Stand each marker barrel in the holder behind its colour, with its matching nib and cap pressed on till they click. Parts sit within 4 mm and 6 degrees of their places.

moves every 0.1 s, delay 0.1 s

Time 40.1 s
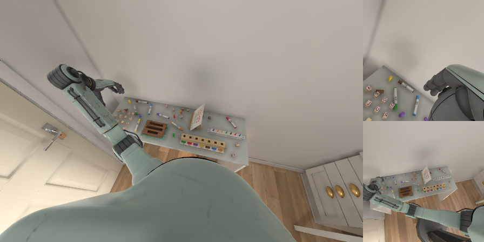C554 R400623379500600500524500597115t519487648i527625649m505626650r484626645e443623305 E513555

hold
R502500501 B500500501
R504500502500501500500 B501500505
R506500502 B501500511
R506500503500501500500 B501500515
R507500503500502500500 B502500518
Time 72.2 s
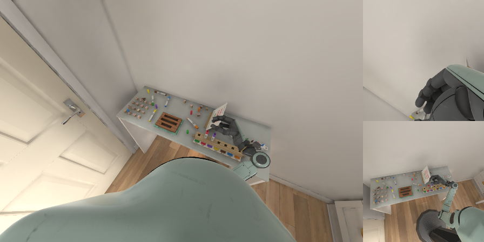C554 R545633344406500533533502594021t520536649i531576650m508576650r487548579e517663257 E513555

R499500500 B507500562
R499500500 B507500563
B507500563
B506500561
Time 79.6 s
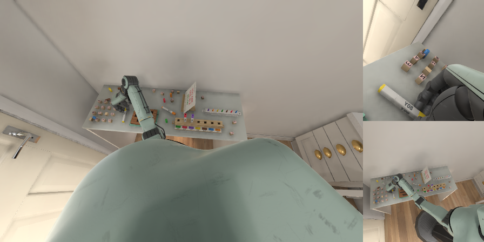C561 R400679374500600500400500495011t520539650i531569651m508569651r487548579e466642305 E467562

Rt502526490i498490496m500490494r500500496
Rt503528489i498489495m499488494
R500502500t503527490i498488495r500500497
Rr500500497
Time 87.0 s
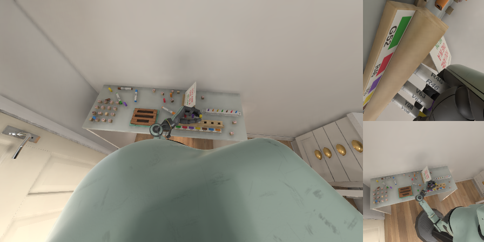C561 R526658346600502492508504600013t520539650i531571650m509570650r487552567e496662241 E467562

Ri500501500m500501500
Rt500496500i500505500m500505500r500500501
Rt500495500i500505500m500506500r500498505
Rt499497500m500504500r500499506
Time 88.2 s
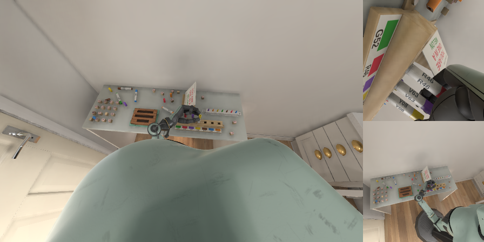C561 R523655346600504492508503600022t519536649i531577650m509576650r487548579e496663242 E467562

R483474506510498516500
R480474511513498521500
R474477516513499523500
R467480519512500522500
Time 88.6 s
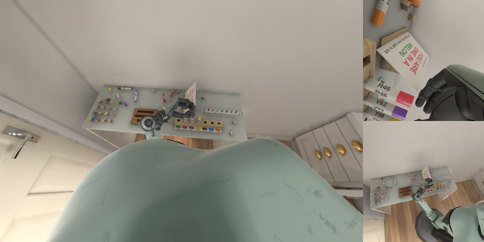C561 R514646350595530497506490599022t519536649i531576650m509576650r487548579e493663249 E467562

R462484521511501520500
R457487522509501519500
R455489522508502518500
R453491522508502517500
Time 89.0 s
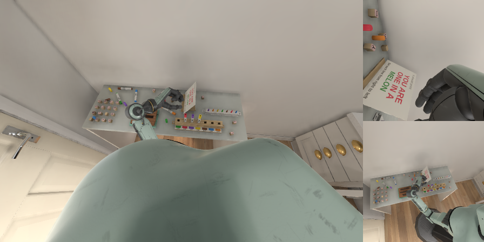C561 R496640360582557503512477597022t519536649i531576650m509576650r487548579e484661265 E467562

R451493522507502516500
R451493522506502516500
R451495522506503516500
R450496521506503515500
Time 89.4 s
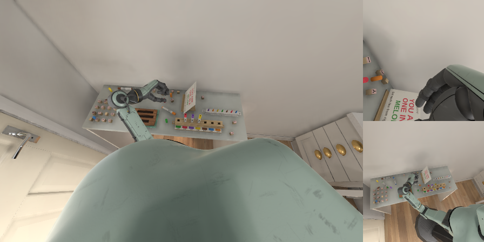C561 R474638370566575507522471593022t519536649i531577650m509576650r487548579e472656280 E467562

R449497521505503515500
R449498520504503515500
R448499520504504515500
R449499520504504515500
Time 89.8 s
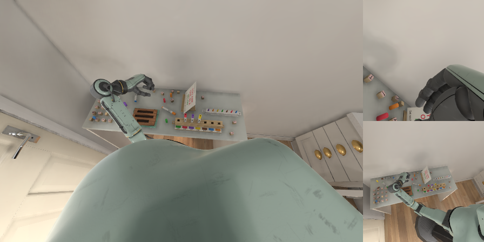C561 R450637379549587510534471589022t519536649i531576650m509576650r487548579e460648291 E467562

R449500519504504515500
R449501519504504515500
R448502518503505515500
R448504518503505515500
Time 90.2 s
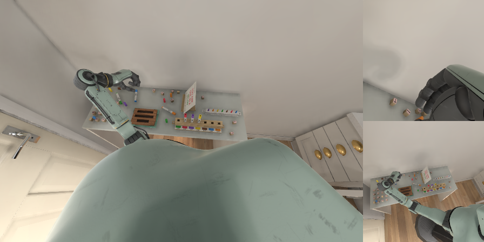C561 R426638388529595512547475585022t519536649i531576650m509576650r487548579e449638299 E467562

R449505518503506516500
R450507517502506516500
R450508516502507516500
R452510514502508517500
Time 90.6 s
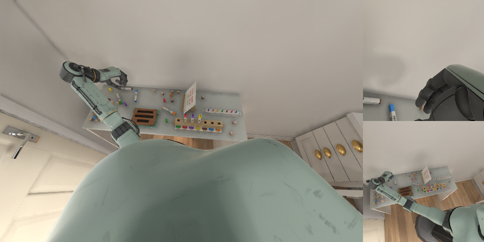C561 R403641396509599513560484579022t519536649i531577650m509576650r487548579e439627305 E467562

R453512513501509519500
R457517510500510520500
R464522507500512521500
R475529502499514521500
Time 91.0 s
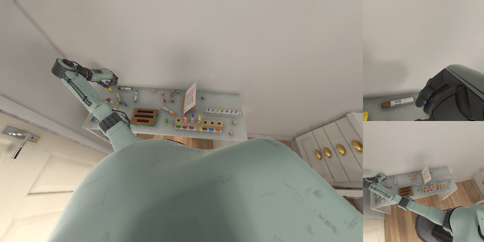C561 R382647401484598515573502568022t519536649i531576650m509576650r487548579e431615310 E467562

R489534497497514521500
R500536495497512517500
R504531496498509512500
R504521498498505507500
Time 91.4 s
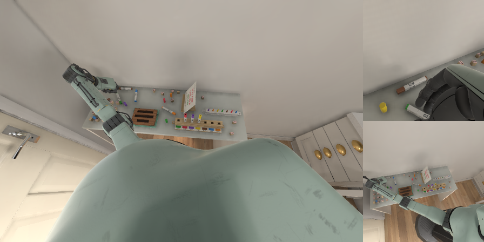C561 R376661400462591517582525552022t519536649i531576650m509576650r487548579e434617310 E467562

R502510499
R501502500500500500500
hold
hold
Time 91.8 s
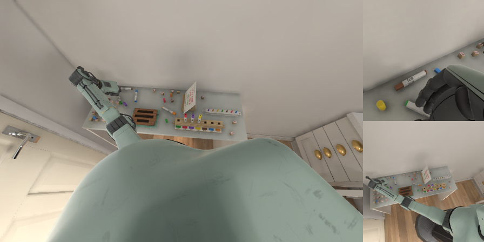C561 R377664399458589517582529549022t519536649i531576650m509576650r487548579e436620309 E467562

R500508500
R500516500
R500518500
R500516500
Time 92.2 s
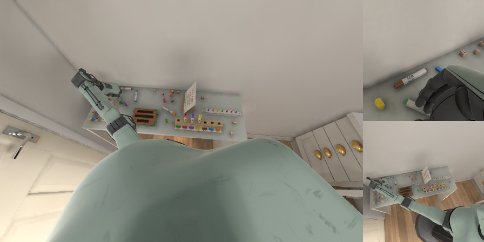C561 R377669399459589517582529549022t519536649i531576650m509576650r487548579e436621309 E467562

R500513500
R500510500
R500507500
R501504500
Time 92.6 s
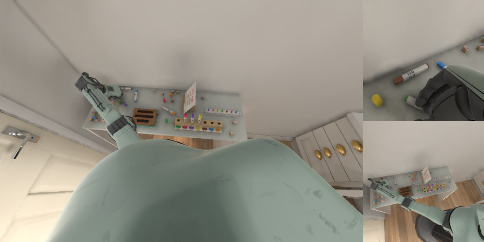C561 R377674400459589517582529549021t519536649i531576650m509575650r487548579e436621309 E467562

R505503501
R509503503499500500500
R513503505m499503501
R516502507m499505502
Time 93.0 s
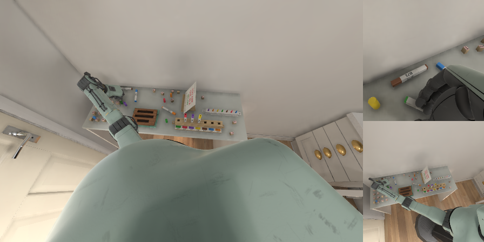C561 R379674401458589517582529549020t519536649i531576650m508573649r487548579e438622309 E467562

R517502507m500506502
R516502507m500507503
R514502506
R512502505m500508503
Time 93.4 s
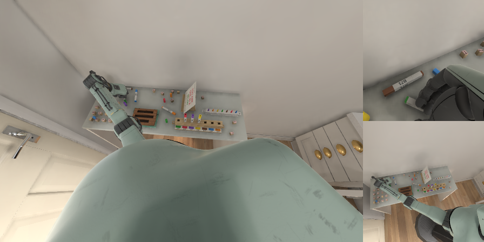C561 R386674404458589517582529549020t519536649i531576650m508573649r487548579e441625310 E467562

R508502503
R503501501
R500498500m501507502
R500496500
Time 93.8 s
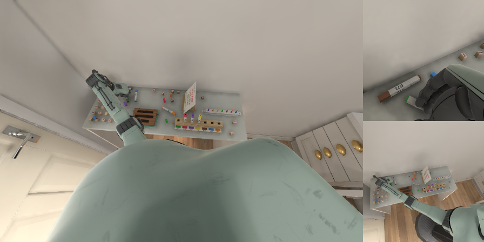C561 R388674405459589517582529549022t519536649i531576650m508576650r487548579e443626310 E467562

R500496500
Rm500497500
Rm500495499
hold
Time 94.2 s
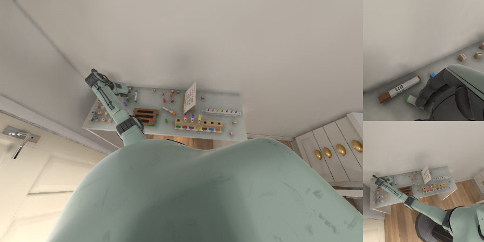C561 R389673404459589517582529549023t519536649i531576650m508580651r487548579e443626310 E467562

R499499499
R500490498499500497500
R503481497497499493500
R509480494495499487500
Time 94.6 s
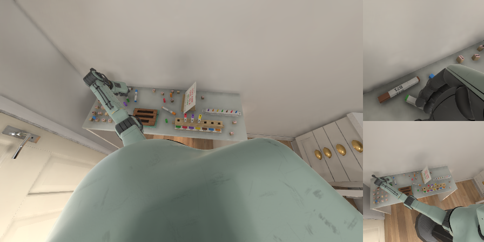C561 R389670404461591516583527549022t519536649i531576650m509577650r487548579e442625310 E467562

R516487490493499481500
R519495489492499479500
R518502489492500480500
R512510492494500484500
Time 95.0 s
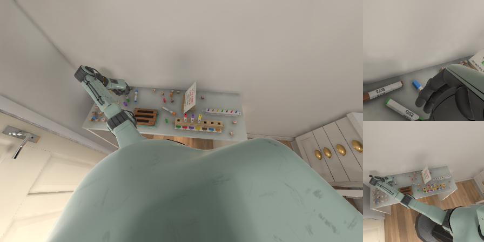C561 R397666399487599505587509548022t519536649i531577650m509577650r487548579e437617313 E467562

R505513496496499490500
R502509498498499495500
hold
hold
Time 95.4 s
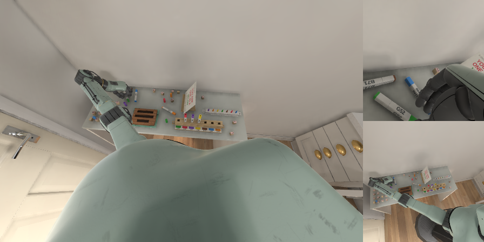C561 R400670397500600500587500549022t519536649i531576650m509577650r487548579e433611315 E467562

hold
R500505501
R500511501
R501514501
